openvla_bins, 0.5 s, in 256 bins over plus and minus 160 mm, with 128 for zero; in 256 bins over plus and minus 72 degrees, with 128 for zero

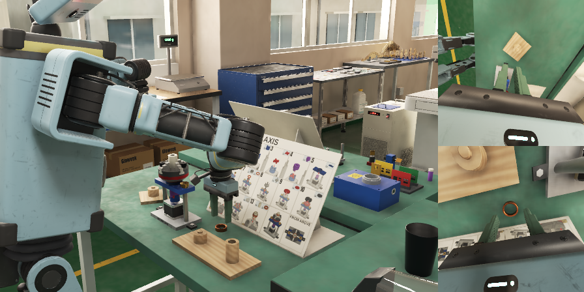R 7 212 1392, 2 96 28, -64 -20 74, 53. L -267 -53 1561, 2 96 29, 77 -19 60, 15. Base. Camera 643, -2 -96 -28

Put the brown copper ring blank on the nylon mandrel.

128 134 130 128 128 128 123 128 128 128 128 128 128 35 128 128 128
